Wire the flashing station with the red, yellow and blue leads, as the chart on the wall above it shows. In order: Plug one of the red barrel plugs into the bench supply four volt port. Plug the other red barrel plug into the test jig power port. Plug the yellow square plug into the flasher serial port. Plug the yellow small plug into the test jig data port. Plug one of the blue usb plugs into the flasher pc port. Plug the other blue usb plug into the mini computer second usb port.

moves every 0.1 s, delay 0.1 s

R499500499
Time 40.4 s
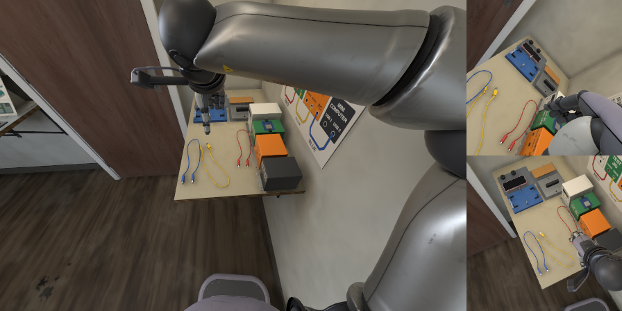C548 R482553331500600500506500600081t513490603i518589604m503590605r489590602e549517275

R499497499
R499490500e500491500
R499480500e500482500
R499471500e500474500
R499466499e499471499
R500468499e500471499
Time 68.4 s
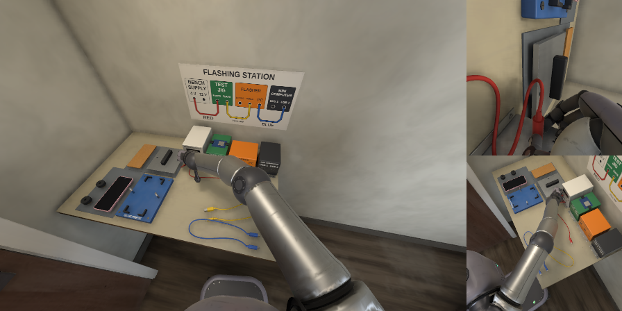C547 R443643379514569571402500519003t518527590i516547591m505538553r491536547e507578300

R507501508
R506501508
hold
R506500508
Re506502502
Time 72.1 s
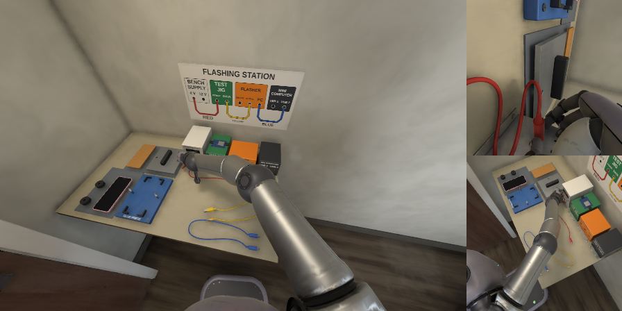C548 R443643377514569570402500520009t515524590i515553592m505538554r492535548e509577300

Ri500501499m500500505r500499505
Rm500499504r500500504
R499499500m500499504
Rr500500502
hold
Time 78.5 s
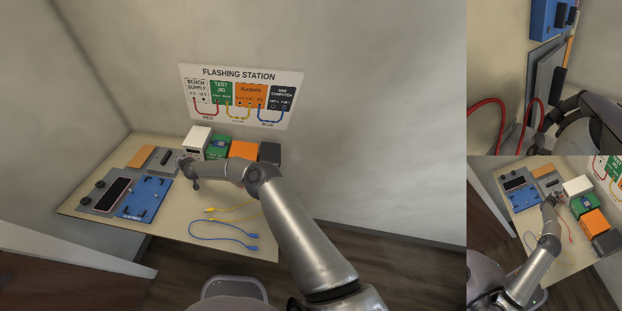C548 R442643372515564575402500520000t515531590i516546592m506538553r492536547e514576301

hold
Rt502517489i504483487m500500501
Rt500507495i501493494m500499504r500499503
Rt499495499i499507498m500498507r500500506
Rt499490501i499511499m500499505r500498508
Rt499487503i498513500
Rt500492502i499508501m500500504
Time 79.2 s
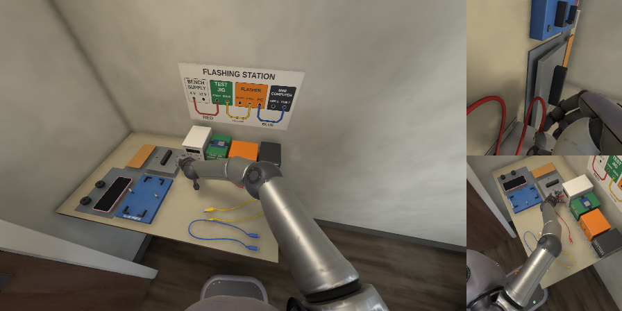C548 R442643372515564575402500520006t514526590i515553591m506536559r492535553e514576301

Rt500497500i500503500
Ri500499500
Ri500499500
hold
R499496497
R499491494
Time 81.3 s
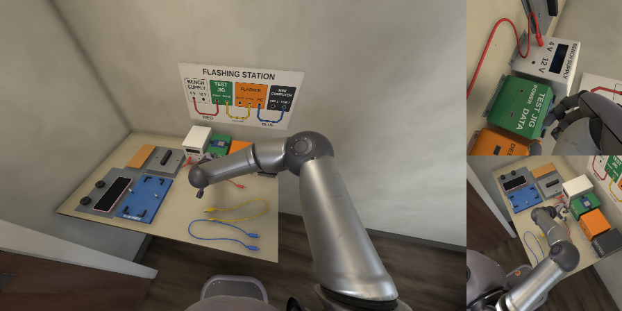C548 R485626353561568541446498584014t514521591i514558591m506536562r492534555e534554302

R559506475499534501500
R551517479499534501500
R536530485499534501500
R521540492498534501500
R509543498498534501500
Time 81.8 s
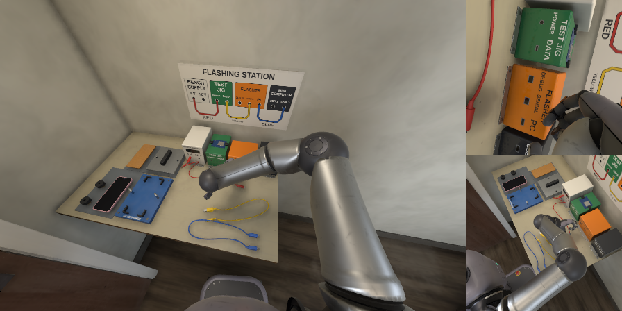C548 R505632344571570509489498599014t514521591i514558591m506536562r492534555e537559304

R504538500499530501500
R502530500499525501500
R501520500500517500500
R501511500500510500500
R500505499
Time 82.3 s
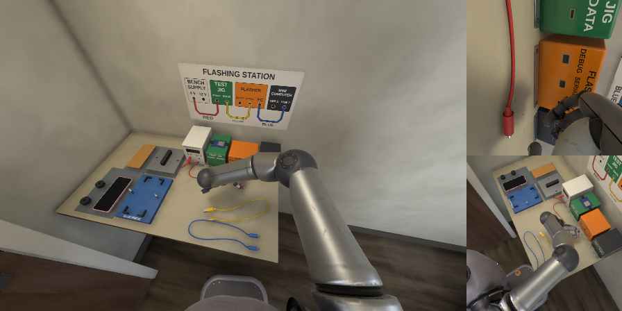C548 R507645343569571482525500597014t514521591i514558591m506536562r492534555e530571305

hold
hold
hold
R496506498500501500500
R493512497
R492518497500502500500
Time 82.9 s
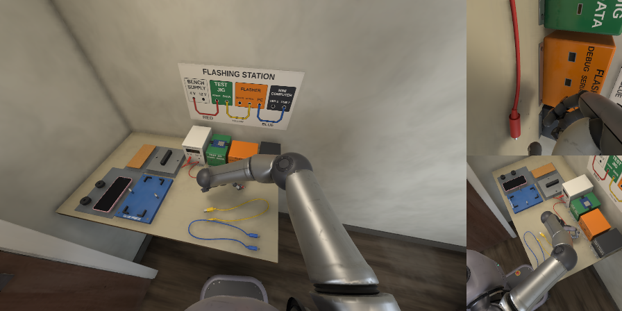C548 R507647343568571480527500596014t514521591i514558591m506536562r492534555e528573305

R494519498
R496517498501502500500
R498514499501502501500
hold
R500504499500501500500
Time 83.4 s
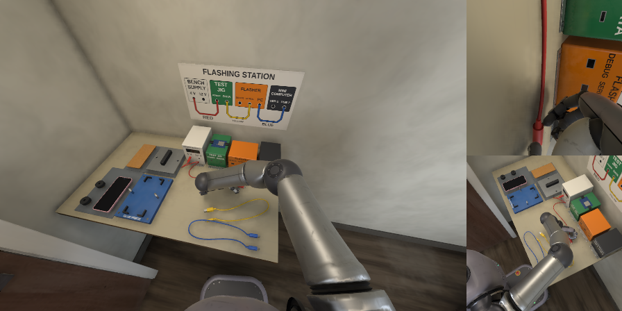C548 R505654343567571479530500595014t514521591i514558591m506536562r492534555e525578304

R500502499
Rt501501500
hold
hold
Rt501505500i500495500
hold
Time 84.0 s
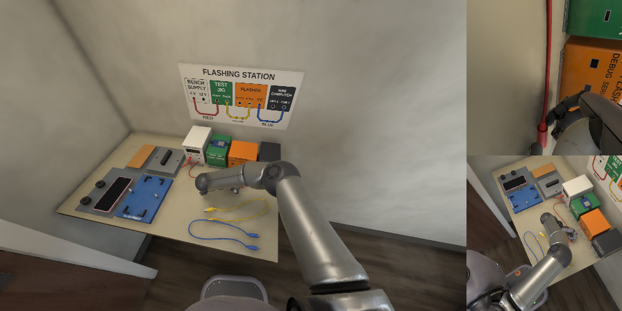C548 R505654343567571479531499595013t513521590i514558591m506536562r492534555e525579304

hold
Ri501495500
R500502498
Rt501499500i501495500
Rt501496500i501495500
hold
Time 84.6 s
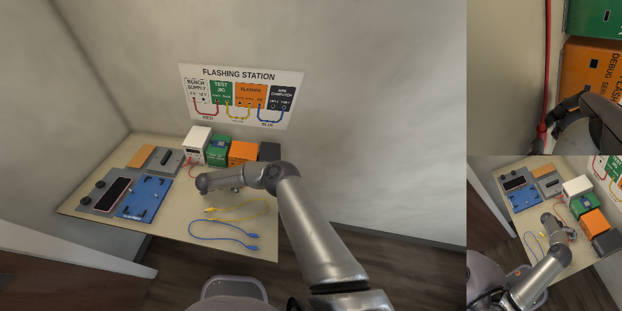C548 R505654343567571479531499595006t514525590i515553591m506536562r492534555e525579304

R500502498i500495500
hold
Ri501495501
hold
Ri501495500
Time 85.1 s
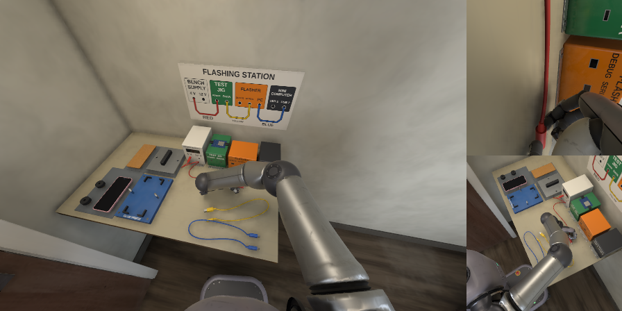C548 R505654343567571479531499595008t514522590i515549592m506536562r492534555e525578304

Ri501495500
Ri501495499
Ri500499500
Rt500508498i501493496m500500499r500500499
Rt501516494i502488492m500500497r500500497
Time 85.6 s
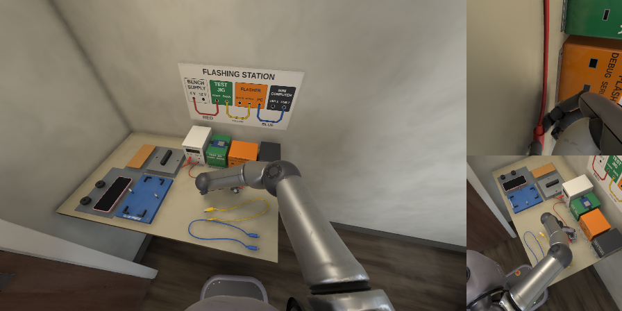C548 R505654343567571479531499595006t515522590i516546591m506536562r492534555e525578304

Rt502520491i504484488
Rm500500497
Rt503519490i504482488m500500497r500500498
Rr500500498
Ri504482487m500500497r500500498
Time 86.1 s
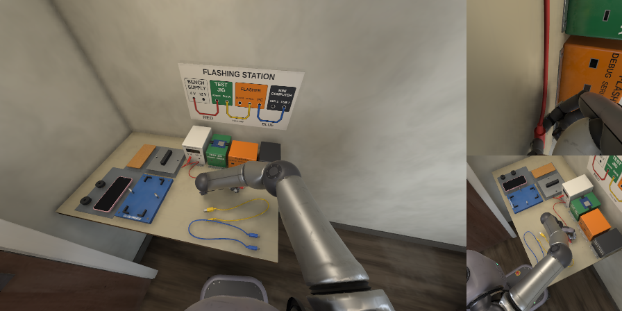C548 R505654343567571479531499595003t514525591i516545591m506536558r492534552e525578304

hold
Rm500500497r500500498
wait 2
R501496498m500501498r500501498
R501488498500499500500e509492501
R501476498500495500500
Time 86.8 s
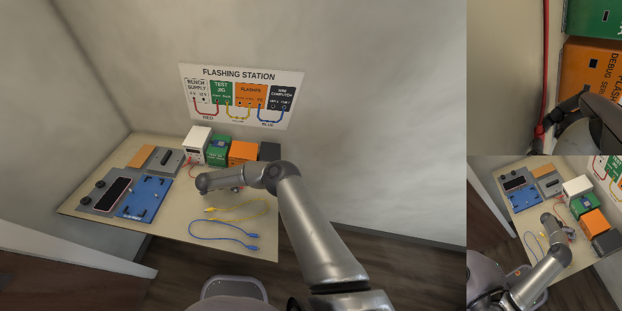C548 R505653342567571479530500595003t515526591i516545592m506537553r492535548e526578304

R500464499500489500500t501515491i503485489m500501499r500501499
R500455498500480500500t500510494i502489493
R499451497500473500500t500508495i502490494r500501499
R494450499500468500500
R488453503500467499500r500501500
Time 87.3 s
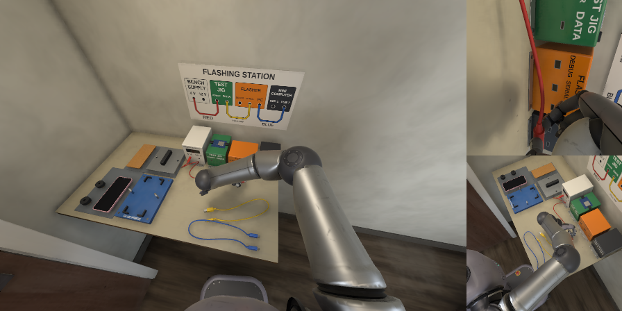C548 R505637343570571497504500600004t515525591i516545592m506538552r492536547e534563304

R478463510500466499500
R468475517500466499500e507481495
R461487522499465500500t500509495i502489493
R458494523500465500500t501511494i503488492
R456497522500465500500t501513492i503486490
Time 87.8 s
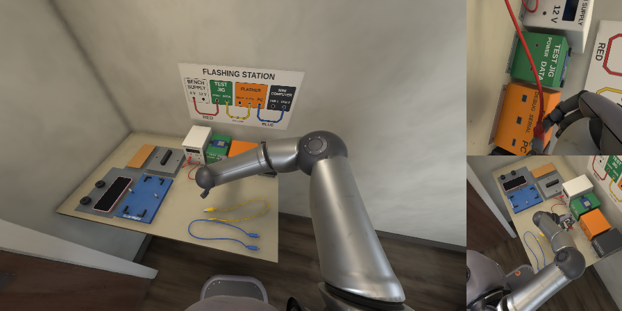C548 R493627350564571529459500591003t515526591i516545592m506538552r492536547e537554302

R454498520500465500500t501515491i503484488
R453499517500465500500t502517490i504483487
R452501514500465500500t502518488i504481485
R455508512500465501500e497510503
R460516510500466501500e500516504
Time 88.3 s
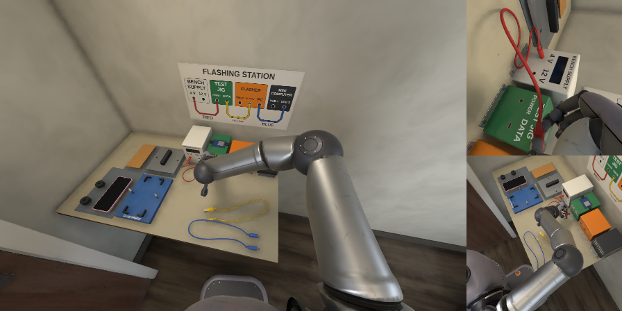C548 R474627358545571555422501562003t515526591i516545592m506538552r492536547e535554302

R474524511500466501500e509521505
R489528512500468501500
R500525513500472500500
R504519513500478500500
R504512509500486500500
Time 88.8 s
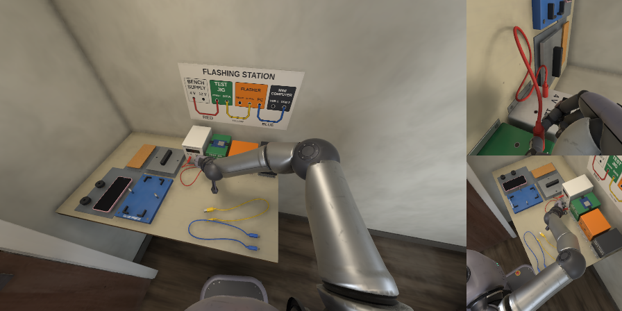C548 R468636363519571568403501526003t516526591i516545592m506538552r492536547e539561304

Rt500514491i503484488
Rt499509494i502488492r500500499
Rt499507495i502490493
hold
Rt500507496
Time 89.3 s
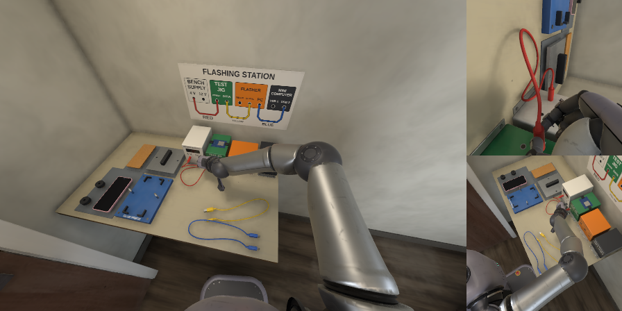C548 R468637365514571569402501520003t515526591i516546592m506538552r492536546e540563304

hold
R499503501499500501500
R499507503497500501500
R498511505495500501500
R498512506495501501500
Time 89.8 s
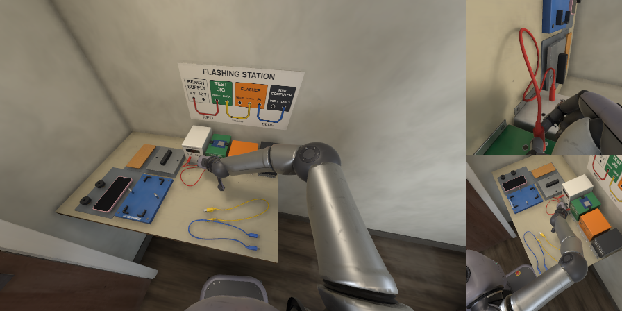C548 R468639366514573567402500520003t515526591i516545592m506538552r492536546e539564304

R498512506495501501500
R499511505495501501500
R499507505
R500503504
R500501504
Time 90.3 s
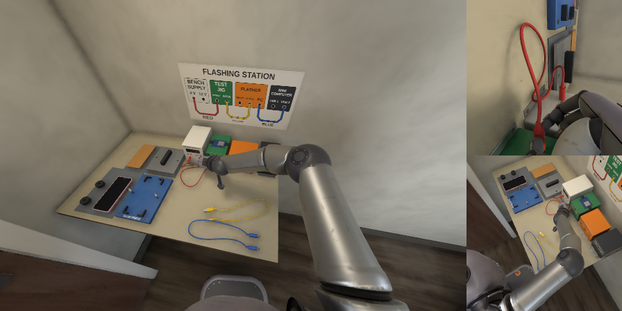C548 R468643368513577563402500521003t515526591i516545592m506538552r492536546e536565304

R501500504
hold
Rt499508496i502489493r500500501
R501499502t500511494i503487491
Rt500513493i503486490
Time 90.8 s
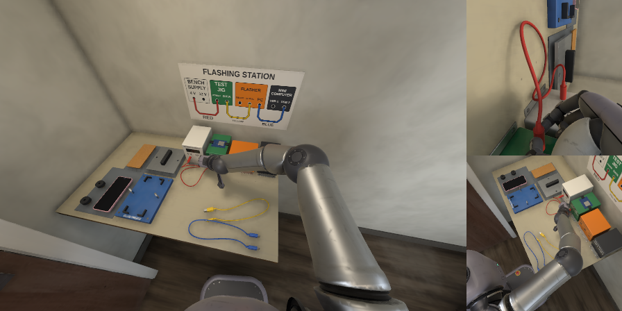C548 R468644369513577563402500521003t515526591i516545592m506538552r492536546e535565305

Rt500515492i503484489
Rt501516491i504483487
R501499502t501518489i504481485
R501499504
R502499506
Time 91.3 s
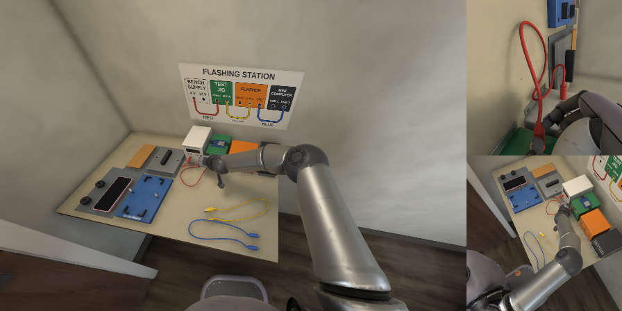C548 R468644369513577563402500521003t515526591i516545592m506538552r492536547e535565305

R503499509
R504499511
R504499513
R505499514
R506499514
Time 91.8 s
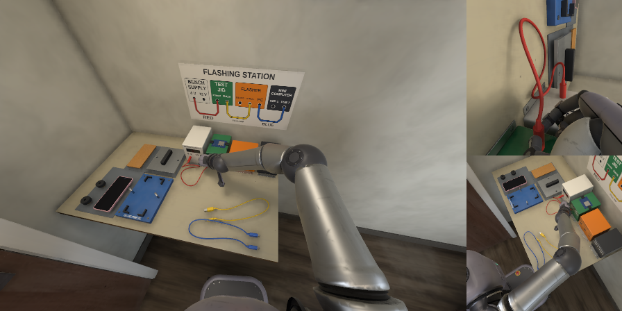C547 R468644371513577562402500520003t518526591i516545591m506538552r492536547e534565305

R506499514
hold
Rt498518490i504482487
hold
hold
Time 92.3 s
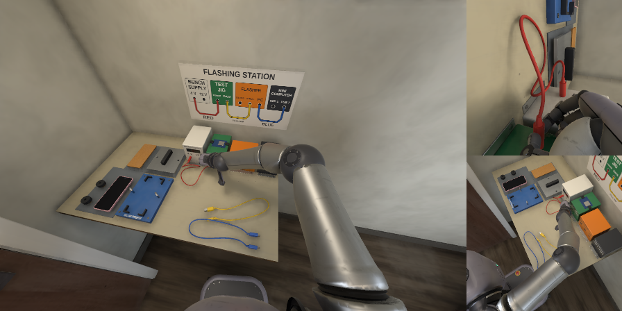C547 R468644372513577562402500520002t520527590i516545591m506538552r492536547e533565306

hold
hold
R507500510500498500500
R507500510500496500500
R508500510501494500500
R509500510501493500500
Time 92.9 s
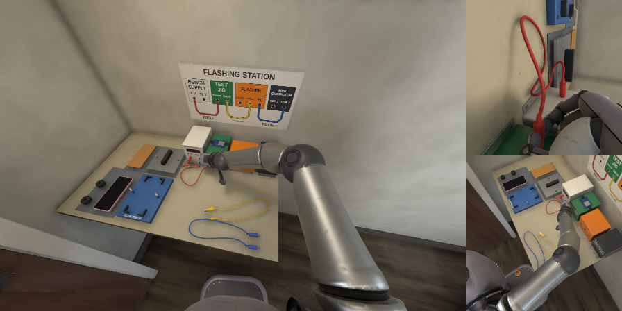C547 R468644372510577563401500516002t521527589i516545591m506538552r492536547e534565306

R509500510501492500500
R509500510501493500500
R509500511
hold
hold
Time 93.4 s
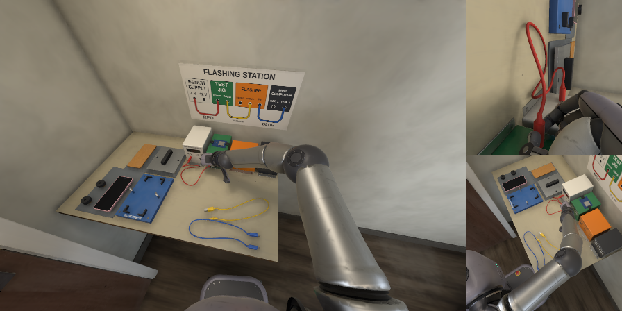C547 R468644373504577563400499507002t521527589i516545591m506538552r492536547e536566306

hold
R508500512500500499500
R508500512500499499500
R507500510500498500500
R507500511501498500500
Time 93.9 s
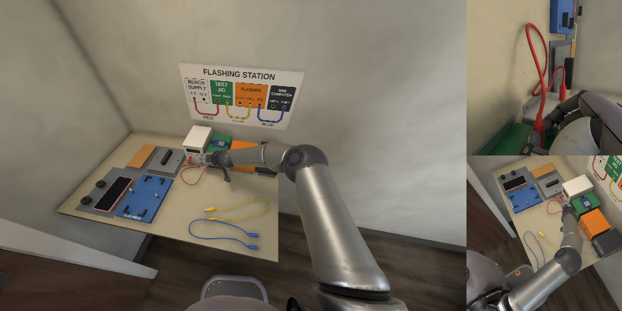C547 R469644373503578563400500505002t521527590i516545592m506538552r492536547e535565306

R507500512
R507500513
hold
hold
R507500513
hold
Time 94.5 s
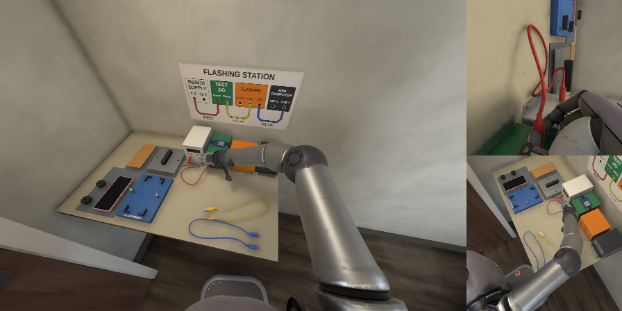C547 R469644374501577563400499502002t521527589i516545591m506538552r492536547e535566306

hold
R505500509
R504500505
R503500501
R502500498
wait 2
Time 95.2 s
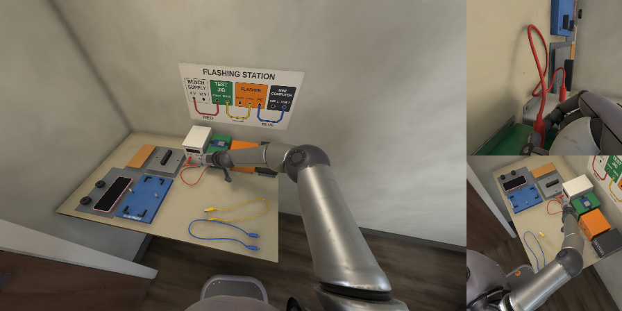C548 R469644372502577564400500503002t520527590i516545592m506538552r492536547e536566305

hold
R501499500t498517490i505481485
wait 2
Rt498509495i502489493
Rt500501500i500499500
Rt500498500i500501500
Rt500497500i499503500
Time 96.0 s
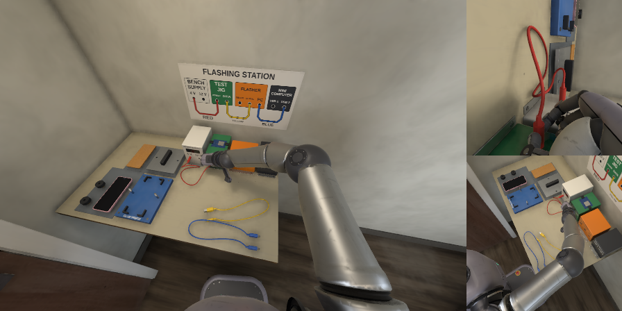C548 R468643372502577564400500504003t520526590i516547593m506538552r492536547e536565305

R501500500t500496500i499503499
Rt499492501i499510499m500499502r500499502
Rt496494501i498512499m500498506r500499504
Rt495498500i499509499m500499507r500499504
Ri500503500m500500507r500499505
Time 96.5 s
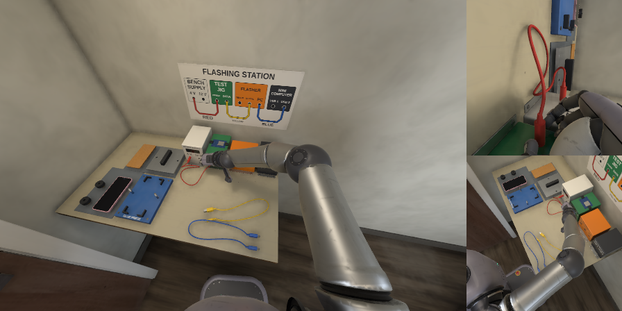C548 R469644372502577564400500504016t517519591i514559591m506536557r492535550e536565304

Rm499500505r500499504
Rt499501500r500499504
hold
R500496497m500500501
R500491494
R500482489
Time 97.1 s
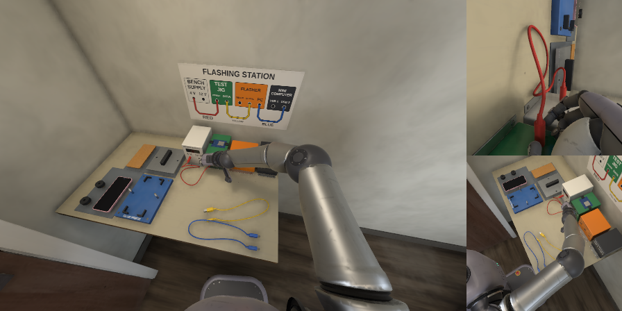C548 R469643371502577564400500504014t515521590i514558592m505536562r492534555e537565304

R499473484
R499463482
R499456481e506458489
R497453477e505455486
R495455470e507458485
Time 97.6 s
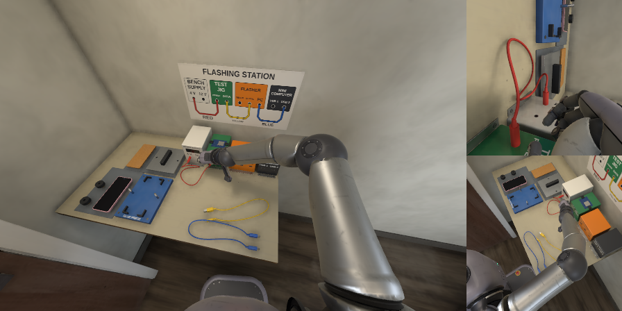C548 R469631366502577564400500504014t515521590i514558592m505536562r492534555e540552301

R493459463
R491463457
R491464455
R491464456
R492464460
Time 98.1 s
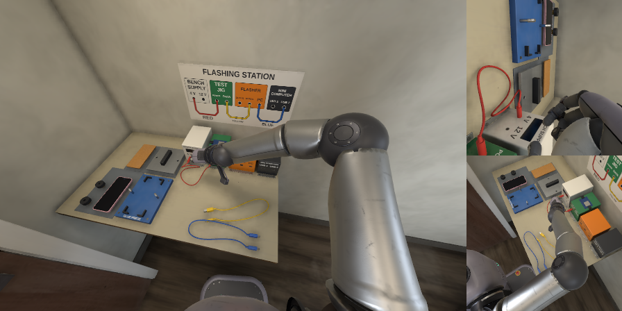C548 R466616351502577564400499504014t515521590i514558592m505536562r492534555e542537294

R493467465e499468477
R494472472
R495478478
R497484486
R498491492
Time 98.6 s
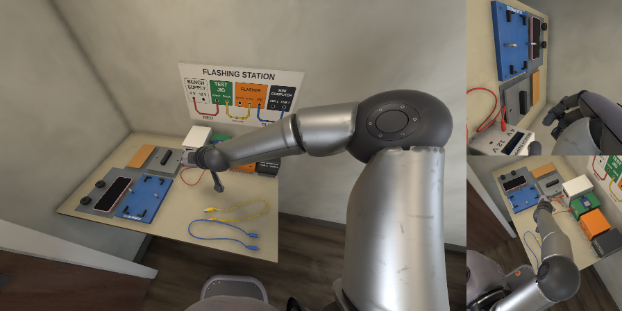C548 R463604339502577564400500504014t515521590i514558592m505536562r492534555e542526287

hold
hold
hold
hold
Rt500498503i499503504
Rt500490511i498512512
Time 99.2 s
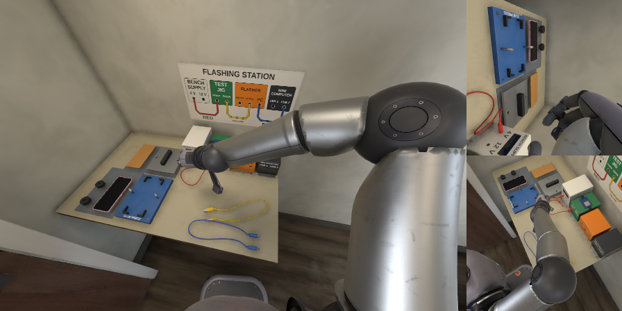C548 R463602338502577564400500504014t515521591i514559592m505536562r492534555e541525286

Rt499479514i498524513
Rt501473510i500524508
Rt499478503i500518500
Rt499488499i501508498
Rt498494499i500504499
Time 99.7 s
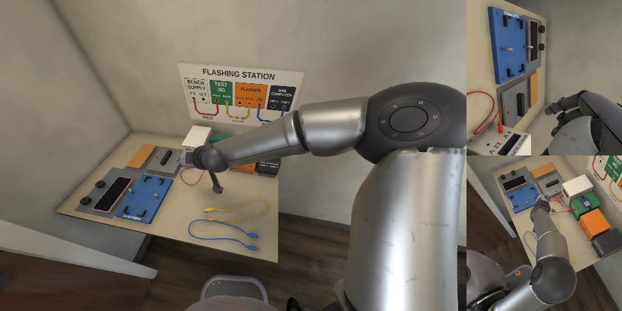C548 R463602338502577564400500504057t514492604i513587604m505536562r492534555e541525286

hold
hold
R501501499499501500500
R504505498498503501500
R510512496495506502500e502500500
